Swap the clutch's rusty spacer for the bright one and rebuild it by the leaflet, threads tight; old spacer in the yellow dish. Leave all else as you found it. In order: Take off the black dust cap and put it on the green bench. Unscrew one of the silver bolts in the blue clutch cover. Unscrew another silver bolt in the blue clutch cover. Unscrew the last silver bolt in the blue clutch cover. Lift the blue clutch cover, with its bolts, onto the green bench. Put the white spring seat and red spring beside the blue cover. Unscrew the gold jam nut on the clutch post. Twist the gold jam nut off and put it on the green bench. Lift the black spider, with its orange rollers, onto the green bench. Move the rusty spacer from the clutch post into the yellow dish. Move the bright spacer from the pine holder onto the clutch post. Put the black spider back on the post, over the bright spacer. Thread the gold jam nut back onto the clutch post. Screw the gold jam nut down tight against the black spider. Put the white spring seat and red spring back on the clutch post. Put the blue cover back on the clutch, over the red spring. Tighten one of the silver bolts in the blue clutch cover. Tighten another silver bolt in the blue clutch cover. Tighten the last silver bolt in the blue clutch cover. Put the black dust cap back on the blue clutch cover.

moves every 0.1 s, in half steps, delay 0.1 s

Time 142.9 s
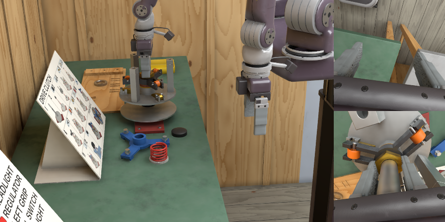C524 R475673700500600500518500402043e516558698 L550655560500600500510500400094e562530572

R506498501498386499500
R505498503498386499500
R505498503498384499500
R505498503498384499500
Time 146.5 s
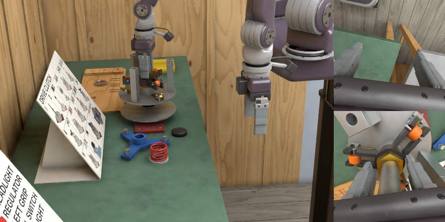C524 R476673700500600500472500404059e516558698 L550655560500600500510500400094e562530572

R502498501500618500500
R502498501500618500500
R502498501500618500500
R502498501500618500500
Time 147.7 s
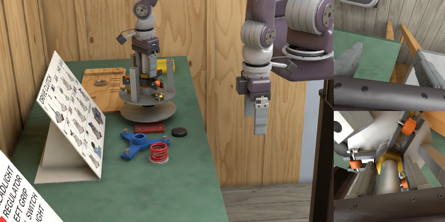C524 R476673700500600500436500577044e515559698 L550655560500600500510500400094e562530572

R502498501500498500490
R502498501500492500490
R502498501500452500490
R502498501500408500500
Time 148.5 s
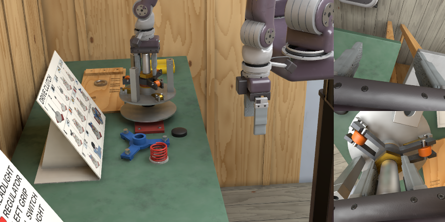C524 R476673700500600500401500487043e516558698 L550655560500600500510500400094e562530572

R503498499500382500500
R505498498500382500500
R505498498498382499500
R505498498498382499500
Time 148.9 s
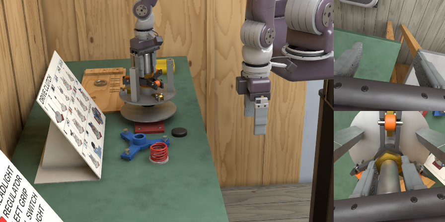C524 R475673700500600500437500422043e516558698 L550655560500600500510500400094e562530572

R506498501498382499500
R506498501498382499500
R506498501498384499500
R506498501498382499500
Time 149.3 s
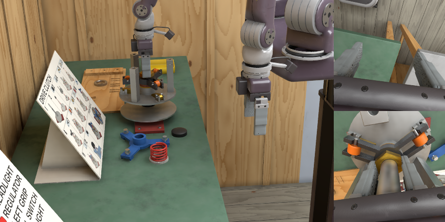C524 R475673700499600500519501402043e516558698 L550655560500600500510500400094e562530572

R506498501498382499500
R505498503498382499500
R505498503499384497500
R505498503499382497500
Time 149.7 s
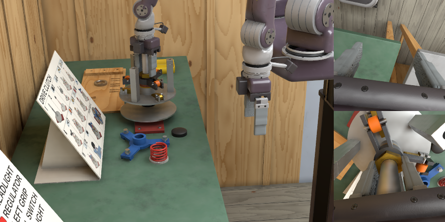C524 R475673700499600500587501452043e516558698 L550655560500600500510500400094e562530572

R504498505499382497500
R504498505499382497500
R504498505499382497500
R503498504501382498500
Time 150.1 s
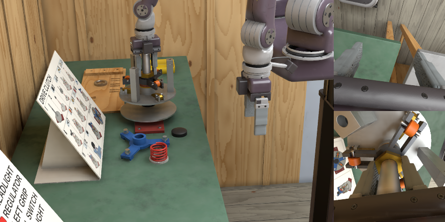C524 R476673700499600500589501546043e516558698 L550655560500600500510500400094e562530572

R503498504501382498500
R503498504500390500500
R503498504500432500500
R501498503501474498500
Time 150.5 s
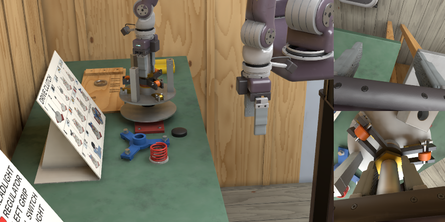C524 R476673700499600500539500592043e516558698 L550655560500600500510500400094e562530572

hold
hold
R501498503500502500516
hold
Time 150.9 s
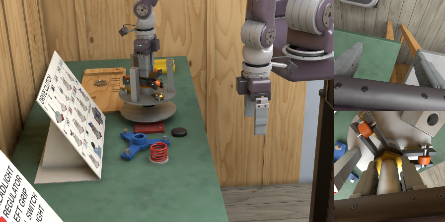C524 R476673700500600500534500594043e516558698 L550655560500600500510500400094e562530572

hold
hold
R502498501500508500500
R502498501500548500500
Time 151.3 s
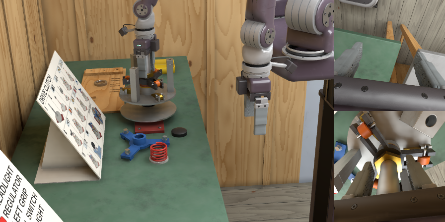C524 R476673700500600500536500593059e516558698 L550655560500600500510500400094e562530572

R502498501500592500500
R502498501501614498500
R502498501501618498500
R503498499502616501500
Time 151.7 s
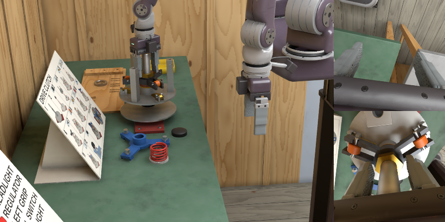C524 R476673700500600500586500552059e516558698 L550655560500600500510500400094e562530572

R503498499502616501500
R502498501500618500500
R502498501500618500500
R502498501500618500500
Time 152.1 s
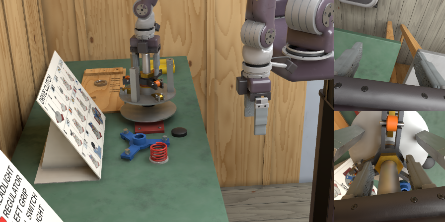C524 R476672700500600500591500458059e516558698 L550655560500600500510500400094e562530572

R502500501500618500500
R502500501500616500500
R503498499500616500500
R503498499500618500500
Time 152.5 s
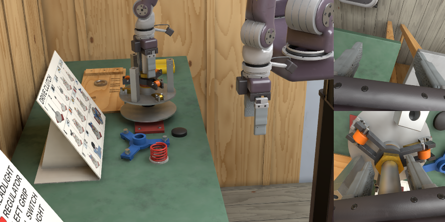C524 R476673700500600500537500407059e516558698 L550655560500600500510500400094e562530572

R502498501500618500500
R502498501500616500500
R502498501500616500500
R502498501500618500500
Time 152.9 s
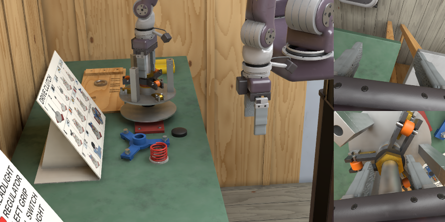C524 R476673700500600500452500412059e516558698 L550655560500600500510500400094e562530572

R502498501500618500500
R502498501500618500500
R502498501500616500500
R502498501500616500500
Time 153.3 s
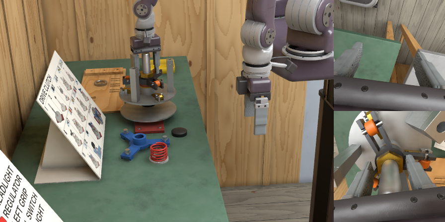C524 R476672700500600500400500491059e516558698 L550655560500600500510500400094e562530572

R503500499500618500500
R503500499500618500500
R502498501502610501500
R502498501502568501500
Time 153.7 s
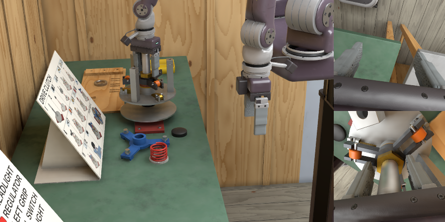C524 R476673700500600500422500562059e516558698 L550655560500600500510500400094e562530572

R502498501500524500460
R502498501500504500460
R500498500500500500460
R500498500500498500490
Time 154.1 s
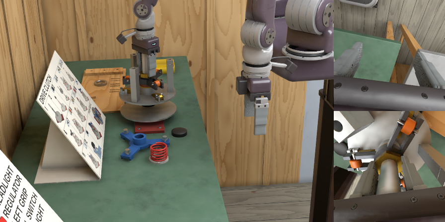C524 R476673700500600500436500577043e516558698 L550655560500600500510500400094e562530572

R500498500500490500490
R500498500500452500490
R500498500500410500500
R503498499500388500500
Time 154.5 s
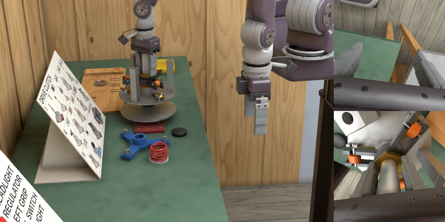C524 R476673700500600500414500551043e516558698 L550655560500600500510500400094e561530572

R503498499500382500500
R503498499498384499500
R503498499498384499500
R504498497498382499500
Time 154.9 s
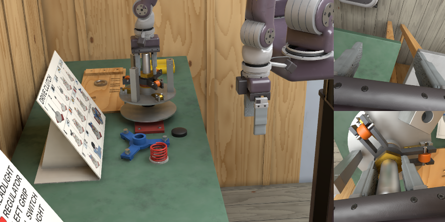C524 R476673700500600500406500467043e516558698 L550655560500600500510500400094e562530572

R505498498498384499500
R505498498498384499500
R505498498498382499500
R507498499498382499500
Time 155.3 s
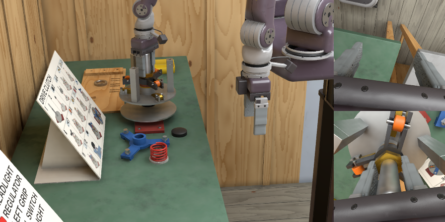C524 R475672700499600500464500407043e516558698 L550655560500600500510500400094e562530572

R506498501498384499500
R506498501498384499500
R506498501499384497500
R506498501499384497500
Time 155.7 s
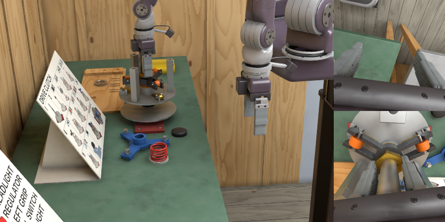C524 R475672700499600500538501407043e516558698 L550655560500600500510500400094e562530572

R505498503499382497500
R505498503499384497500
R505498503499384497500
R504498505499384497500
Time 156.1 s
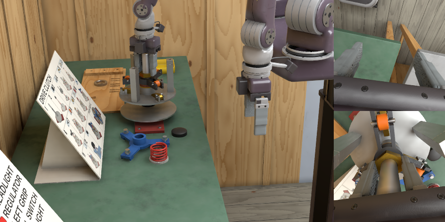C524 R476672700499600500595501469043e516558698 L550655560500600500510500400094e562530572

R504498505501386498500
R504496505501392498500
R503494504501400498500
R503492504501404498500
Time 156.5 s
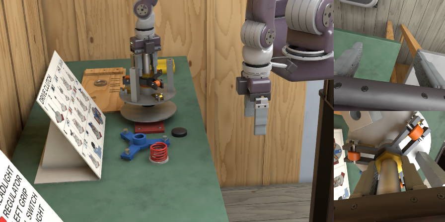C524 R476672700499600500588501548043e516558698 L550655560500600500510500400094e562530572

R503490504500412500500
R501494503500446500500
R501496503500480500500
hold
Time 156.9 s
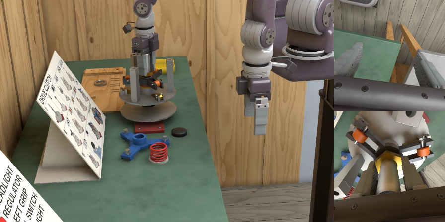C524 R476671700500600500553500585043e516557698 L550655560500600500510500400094e562530572

hold
R501472503
R501444503
R501420503
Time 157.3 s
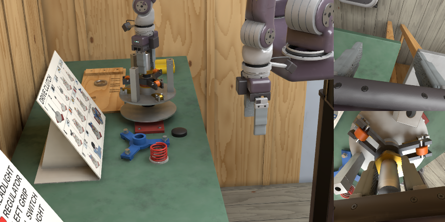C524 R476668700500600500552500585043e517556698 L550655560500600500510500400094e562530572

R501408503500502500500
R503414506500506500500
R509432518501514498500
R524458549501528498500
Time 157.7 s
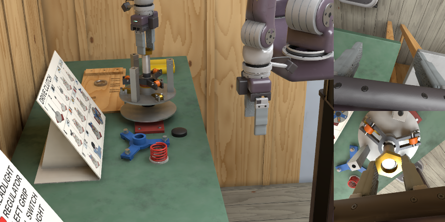C524 R477649701499600500556500583043e526543698 L550655560500600500510500400094e562530572

R542486576498542499500
R553520593500552500500
R556546599501558498500
R553570593501560498500
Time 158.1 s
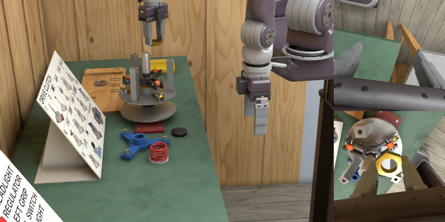C524 R485651717500600499578501562043e529541705 L550655560500600500510500400094e561530572

R547586583503562499500
R539598568503562499500
R533608558502562501500
R528616546502560501500
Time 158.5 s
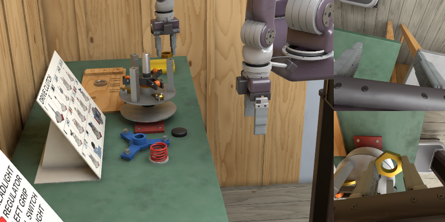C524 R494673735500600499599500517043e525555721 L550655560500600500510500400094e562530572

R524622535504560502500
R518622523504560500500
R512620515502558501500
R507604508502546501500
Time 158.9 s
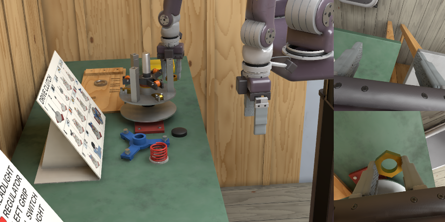C524 R497696740501600500598499479043e520571727 L550655560500600500510500400094e562530572

R505584503502534501500
R503556499502518501500
R503532499
R503514499501502503500
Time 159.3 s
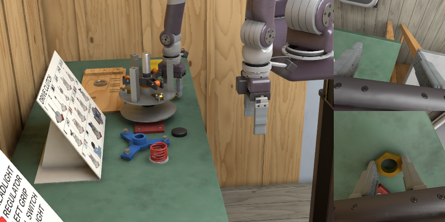C524 R498712741501600500591499459043e517588730 L550655560500600500510500400094e562530572

hold
hold
hold
R501498498
R501498498500500500518
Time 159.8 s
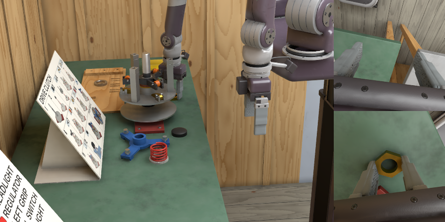C524 R498713741500600500591500459043e518590730 L550655560500600500510500400094e561530572

hold
R503496499
hold
R503494499
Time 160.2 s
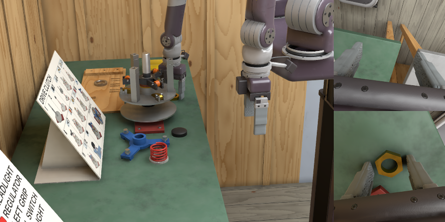C524 R498713741500600500591500459061e517590730 L550655560500600500510500400094e562530572

R502474501
R501444498
R500410496
R499388488498500499488
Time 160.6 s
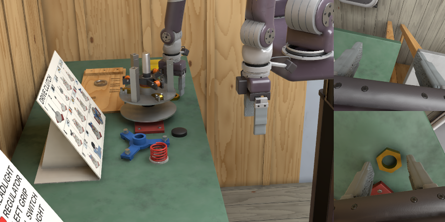C524 R497707741499600500591501459061e518584730 L550655560500600500510500400094e561530572

R496378478
R493374469501498498500
R488378458503488499500
R484384449502476501500
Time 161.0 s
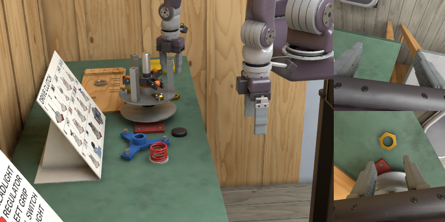C524 R496682737499600501591501459049e523562723 L550655560500600500510500400094e561530572

R481390436504458502500
R478400425508444502500
R474412412511436501500
R469424403512434499500
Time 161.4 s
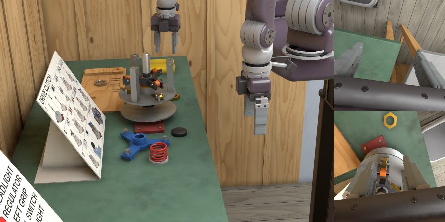C524 R492659724496600505599504486049e530544710 L550655560500600500510500400094e561530572

R468444393510434498500
R463462388510434498500
R468490402510442498500
R476518424508454497500
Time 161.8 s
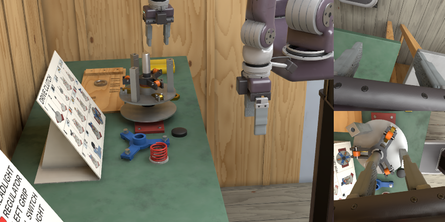C524 R485647702493599512594503534049e534537694 L550655560500600500510500400094e561530572

R487544455505472498500
R497562485502486501500
R501570498
R504572502
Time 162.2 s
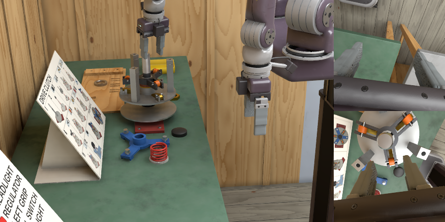C524 R481657691491598515584500555049e526545687 L550655560500600500510500400094e562530572

R504566502
R502556501
R503532499
hold
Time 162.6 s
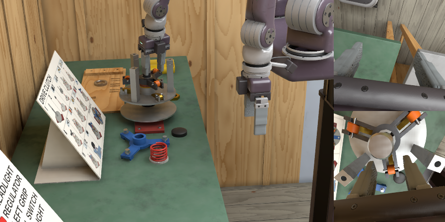C524 R481670691491598515584500555049e521553687 L550655560500600500510500400094e562530572

hold
hold
R502518501
R500536500498500499500
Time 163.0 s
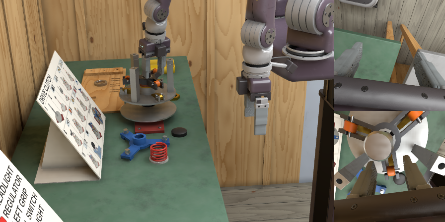C524 R482670691490598515584500555049e521553687 L550655560500600500510500400094e562530572

R502540501
R501532503
R504518502
hold
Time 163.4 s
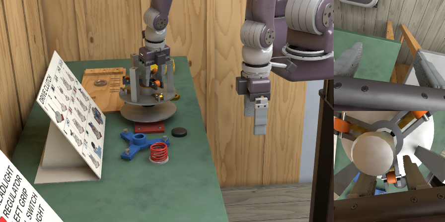C524 R481678691491599514584500555049e518559687 L549655560500600500510500400094e562530572

hold
hold
R500500500500500500460
R500500500500500500460
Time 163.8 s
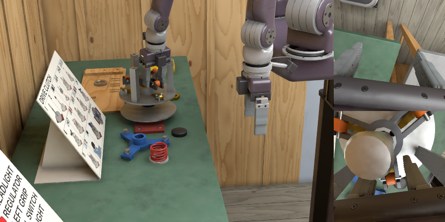C524 R482679691491599514584500555049e518560687 L550655560500600500510500400094e562530572

R502498501500500500460
R504498502500500500490
R502498501500500500490
R502498501500500500490
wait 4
R502470501
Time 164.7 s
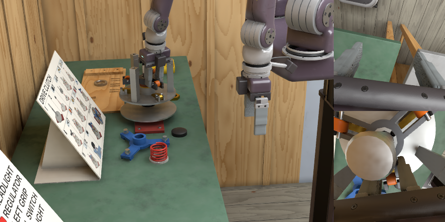C524 R481679691491599514584500555031e518560687 L550655560500600500510500400094e562530572

R501440503
R501412503
R502396501
R499390502502502501500
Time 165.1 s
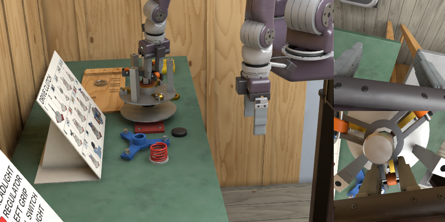C524 R481669691491599513584500555031e522552687 L549655560500600500510500400094e562530572

R499394506
R497410528500508500500
R495434558500516500500
R489470594500522500500
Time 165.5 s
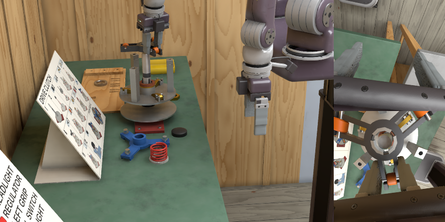C524 R481648693491599514585500552031e531538689 L550655560500600500510500400094e562530572

R487500620502526501500
R490530628502528501500
R489550625502528501500
R490568614504528502500
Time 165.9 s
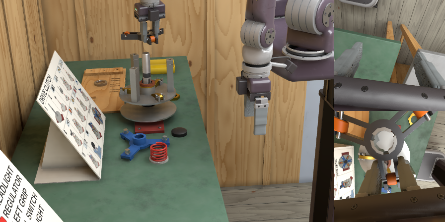C524 R479648716495599513593500536031e529540701 L550655560500600500510500400094e561530572

R494582603504526502500
R496594590504526502500
R495602579506528501500
R497612566506528501500
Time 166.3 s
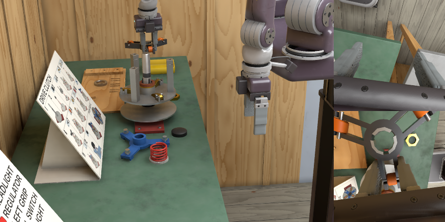C524 R477668740499599514599499514031e517560718 L550655560500600500510500400094e562530572

R497620553504528502500
R498624538504528502500
R500622527505526503500
R502608514505522503500
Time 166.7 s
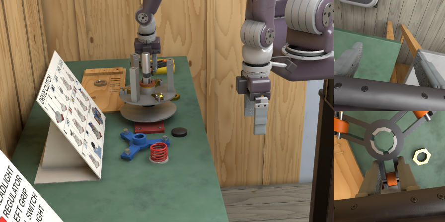C524 R476695751503599515600498494031e512586725 L550655560500600500510500400094e562530572

R502588505505516503500
R500558500
R501534498504502502500
R501510498
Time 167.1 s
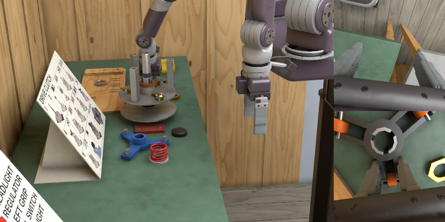C524 R476712752503599516599499484031e511599726 L550655560500600500510500400094e562530572

hold
R504504497
hold
hold
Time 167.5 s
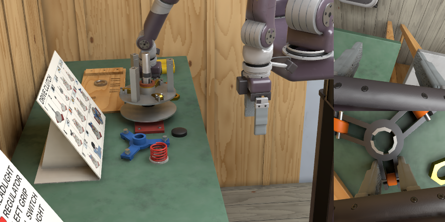C524 R476713752502599517599500484031e511600726 L550655560500600500510500400094e561530572

hold
R504502497
R504502497500500500518
hold
R503500499
hold
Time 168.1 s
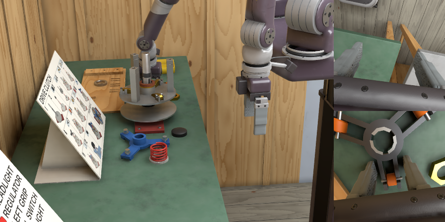C524 R476713752503599517599500484049e511600725 L550655560500600500510500400094e561530572

R503494499
R503472499
R502442501500498500517
R499408506507488504500
